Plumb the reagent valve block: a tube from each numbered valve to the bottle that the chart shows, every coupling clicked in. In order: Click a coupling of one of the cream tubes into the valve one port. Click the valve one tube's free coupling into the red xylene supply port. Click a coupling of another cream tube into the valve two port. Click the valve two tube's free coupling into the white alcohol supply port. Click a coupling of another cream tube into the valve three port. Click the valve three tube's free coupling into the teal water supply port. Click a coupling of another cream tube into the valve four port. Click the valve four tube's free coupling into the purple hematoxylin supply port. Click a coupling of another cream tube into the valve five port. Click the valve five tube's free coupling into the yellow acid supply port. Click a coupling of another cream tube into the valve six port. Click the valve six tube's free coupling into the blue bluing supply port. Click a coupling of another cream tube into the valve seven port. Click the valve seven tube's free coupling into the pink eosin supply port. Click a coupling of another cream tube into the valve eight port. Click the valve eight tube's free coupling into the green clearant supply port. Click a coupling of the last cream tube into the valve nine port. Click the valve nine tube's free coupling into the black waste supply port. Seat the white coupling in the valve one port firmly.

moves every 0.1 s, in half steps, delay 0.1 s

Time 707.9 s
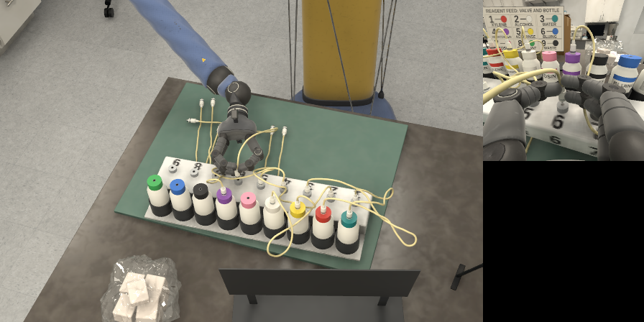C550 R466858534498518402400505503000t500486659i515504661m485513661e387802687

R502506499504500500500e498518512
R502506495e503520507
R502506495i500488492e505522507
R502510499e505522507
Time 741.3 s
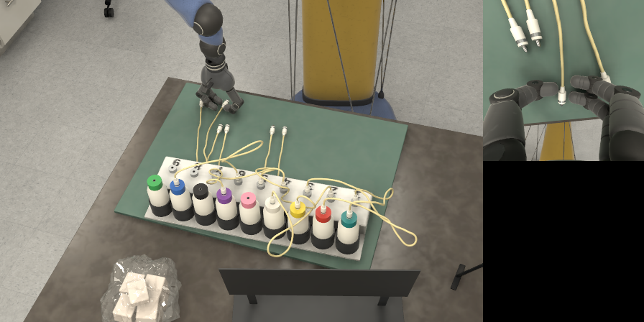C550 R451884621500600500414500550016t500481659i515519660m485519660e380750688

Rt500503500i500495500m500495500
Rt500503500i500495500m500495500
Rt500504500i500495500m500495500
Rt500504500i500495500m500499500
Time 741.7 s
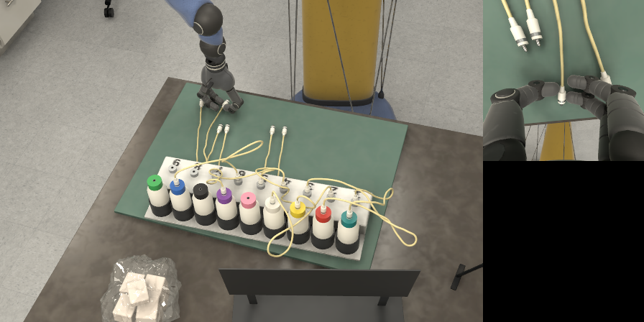C550 R451884621500600500414500550009t500483659i515514660m485514660e380750688

Rt500499500i500495500m500501500
R501500502i500495500
Rt500502499i500499500m500498500
Rt500506497i500498498m500495498
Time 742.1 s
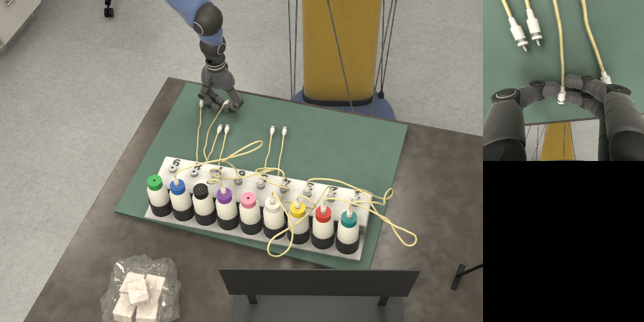C550 R450884621500600500414500550006t500483658i515509660m485514660e380750688

R503498503t500510496i500496497m500492497
Rt500509496i500495497
Rm500492497
R503496501t500507496i500495497
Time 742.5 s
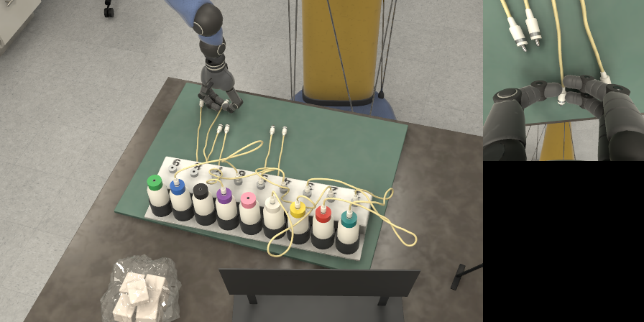C550 R450884621500600500414500550001t500487657i515508659m485513660e380750688

R503490501m500491497
R500484500t500506497i500496498m500492497
R498476496t500504498i500498499m500494498
R497470493t500503499i500499500m500495498
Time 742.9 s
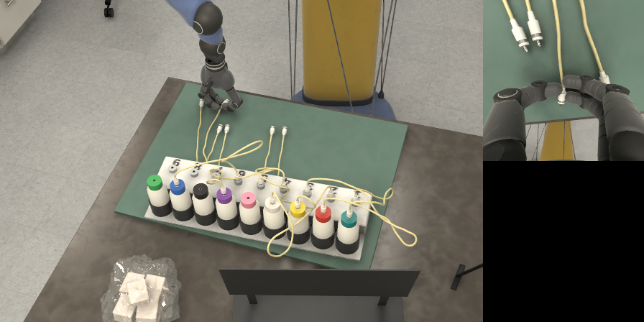C550 R450882621500600500414500550001t500487658i515507659m485513660e380749689

R496462491
R496458491i500498499
R499470494
hold
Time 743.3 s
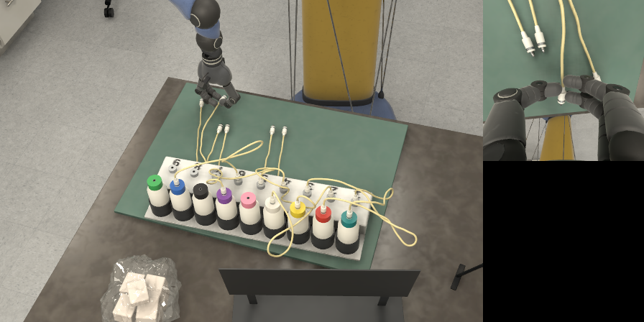C550 R449874619500600499414500550002t500486658i515508660m485513661e379746690

hold
hold
hold
hold
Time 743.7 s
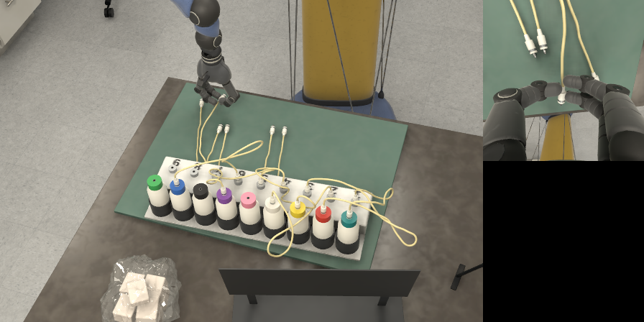C550 R449874618500600500414500550002t500486658i515508660m485513661e379746690

R504490500506494498500t500505497i500496498m500493497
R509484496511490495500t500506497e512488482
R513480494517486493500
R517478493520482491500
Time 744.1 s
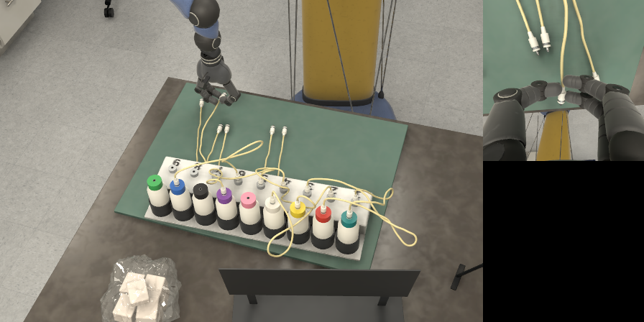C550 R450872618502600506411500546002t500486658i515508659m485513661e381745688

R518480490520478491500
R518482492523476492500i500496498
R519484494521478493500t500507496i500495497m500492496
R518488496515482494500t500509495i500494496m500490495
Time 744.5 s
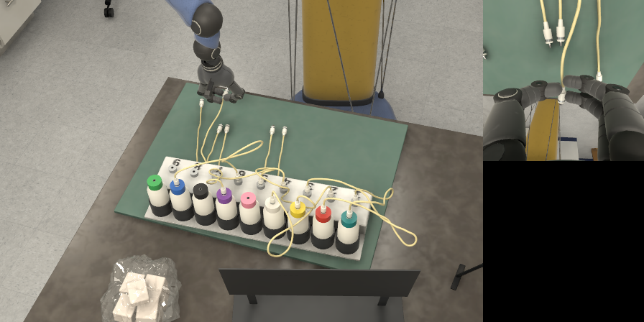C550 R453869616507597523405500530001t500486658i515508660m485513661e387742679

R515490513507488497500t500508496i500494497m500491496
R512490532t500506497i500496498m500493497
R511486545
R513484551e485496522
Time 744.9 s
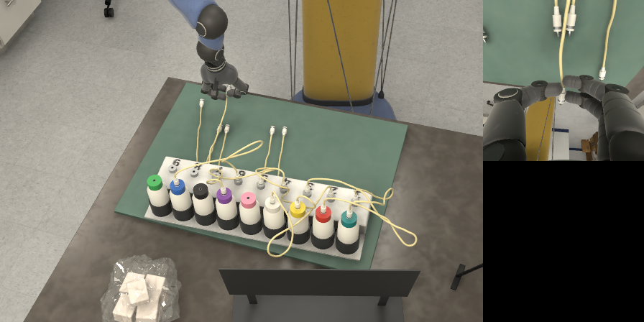C550 R456866621507596527403500523001t500487658i515507660m485513661e389741677

R515486555t500507496m500492496e487494521
R518486562t500509495i500494497m500490495
R519484564t500512493i500490494m500489494
R519484568t500513492i500489493m500488494
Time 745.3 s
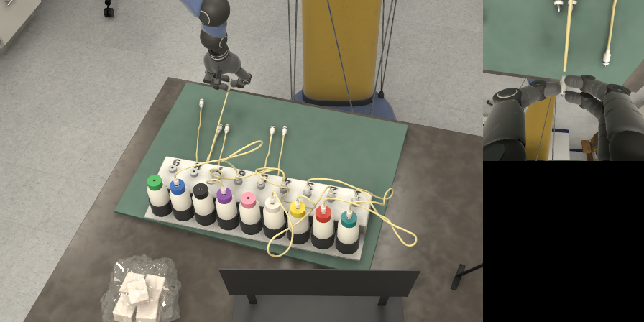C550 R458864629507596526403500523004t500485660i515511662m485513661e385740682

R518484573504500500500t500514491i500487492m500487493
R518484562t500516490i500487492m500486492
R509492525t500514491i500488493m500487493
Rt500513492i500489494m500488494
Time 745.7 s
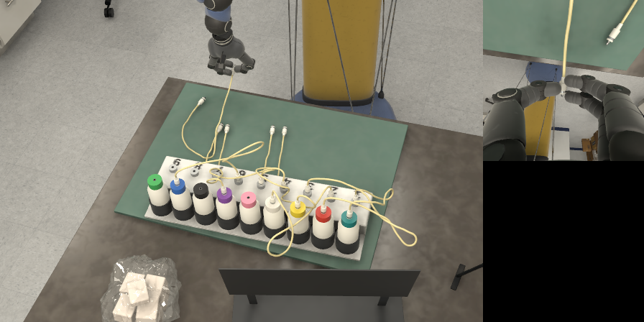C550 R461861642507596527403500524004t500485660i515510661m485513661e382740686

Rt500512492i500490494m500489494
R502500499
hold
hold
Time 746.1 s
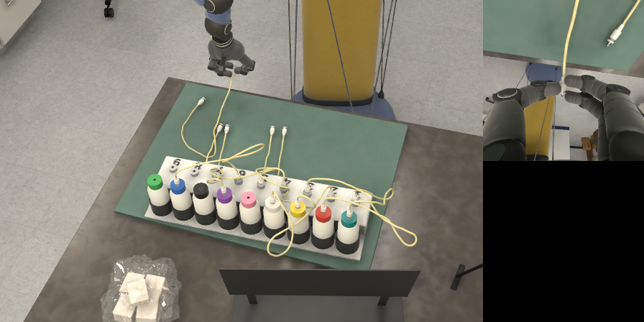C550 R461862640507596529403500524004t500485660i515510662m485513661e383740686

hold
hold
hold
hold
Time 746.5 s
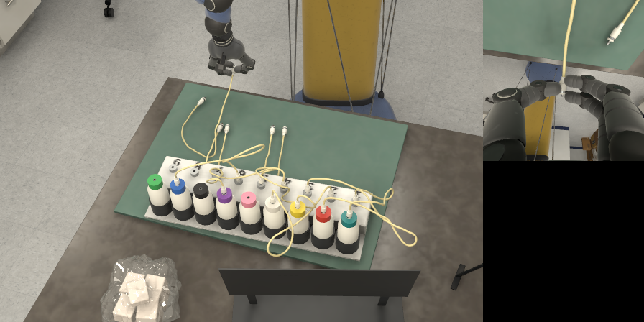C550 R461862641507596528403500524004t500485660i515510662m485513661e383740686

hold
R501504487494500502500
R499510468488502503500
R498518455482502504500e503502497
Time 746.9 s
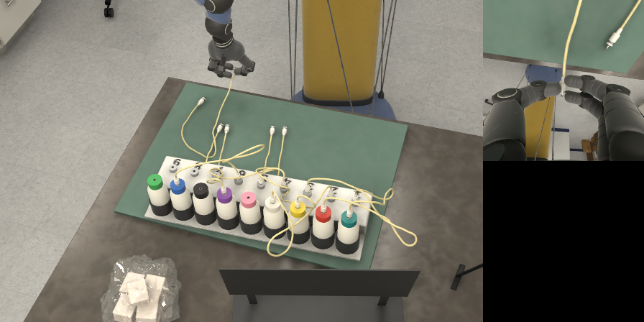C550 R461863638506596526403500524004t500485660i515510662m485513661e383740685

R498522451475504507500e500508500
R498524455471504508500t500514492i500489493m500488493e492518508
R498526461471504508500t500515490i500487492m500487492e490516511
R500528474478502505500m500486492
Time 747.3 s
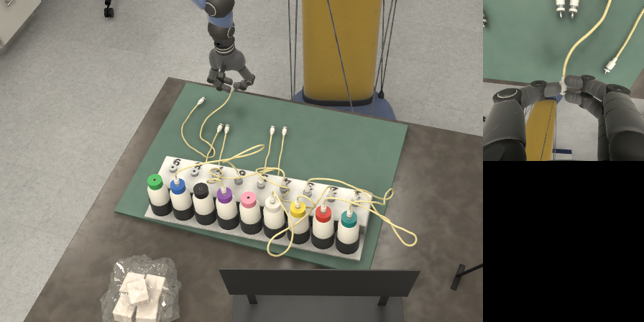C550 R460869627502600509403499526004t500485660i515510662m485513661e383742685

R502532484486500504500
R501536493492500501500
R502536499
R503532501
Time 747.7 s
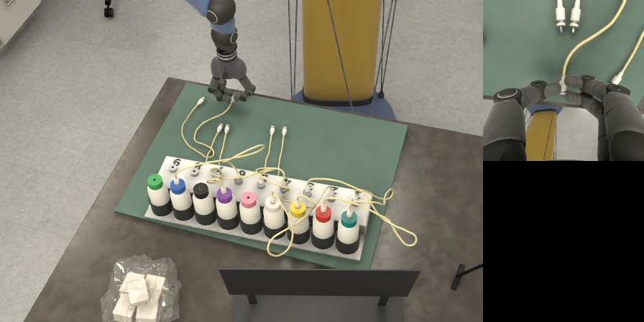C550 R459877623500600500404500527004t500485660i515510662m485513661e383746684

R503522501t500512493i500490494m500489494
R502512504t500504498i500496498m500496498
Rt500499500i500501500m500501500
Rt500498500i500502500m500502500
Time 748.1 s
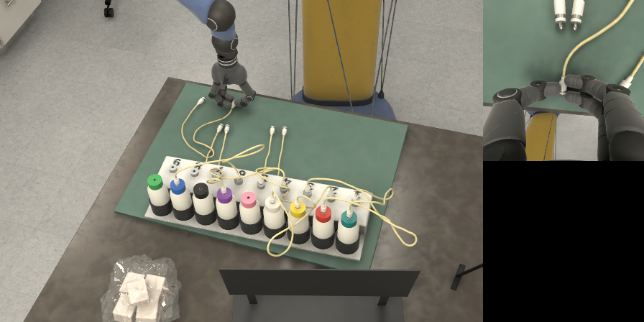C550 R459882623500600500404500527004t500485660i515510662m485513661e383749683

Rt500496500i500504500m500504500
Rt500495500i500505500m500505500
Rt500490499i500513499m500510499
Rt500493499m500508499
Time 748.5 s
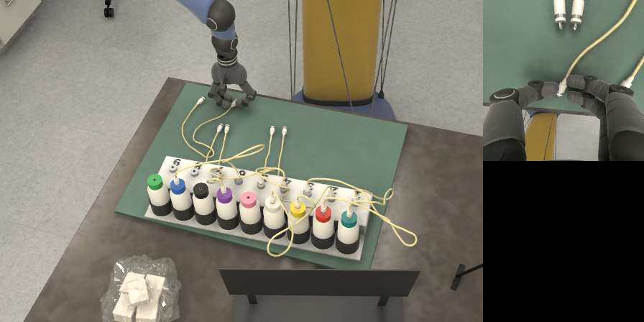C550 R459882623500600500404500527017t500478660i515517662m485519661e383749683

Rt500496499i500507499m500505499
Rt500500499
hold
hold
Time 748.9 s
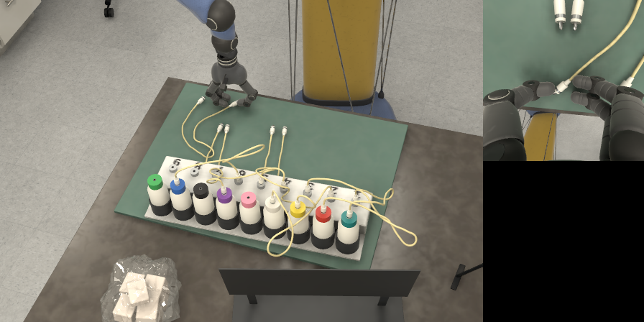C550 R459882623500600500404500527027t500475658i515524661m485523660e383749683

R503494503
R504486505
R504472509
R506454515e492478517
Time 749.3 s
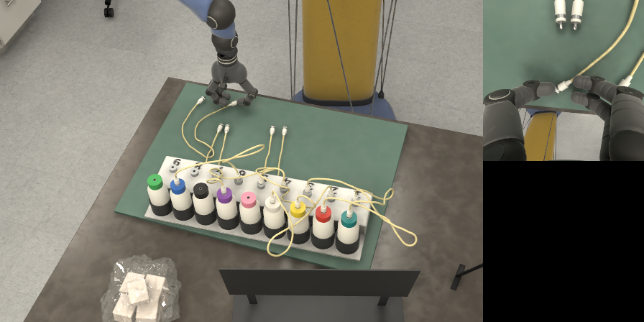C550 R459880624500600500404500527026t500475658i515524661m485524660e383748684

R508440518e493472518
R509434520e492472521
R509438520
R507452517
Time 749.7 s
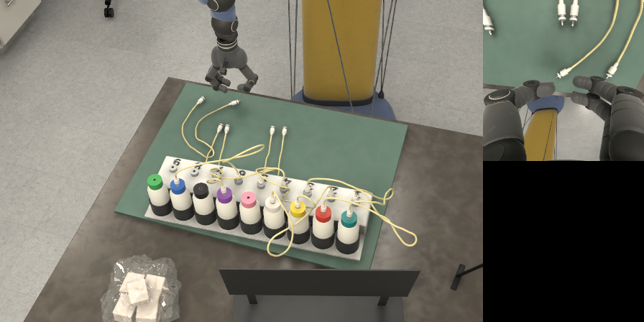C550 R461868628500600499404500527026t500475658i515524661m485524660e381742688

R504466509
R502482506
hold
hold
